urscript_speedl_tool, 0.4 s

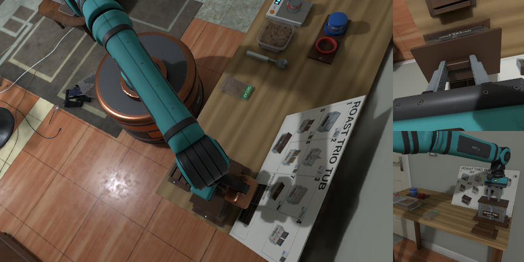R -81 721 127, 0 100 0, 48 0 88, 43. Camera 1640, -17 92 35, 98 18 0

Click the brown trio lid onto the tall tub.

speedl(in_tool([0.001, 0.000, -0.018, 0.00, 0.00, 0.00]), a=5)
rq_move(178)
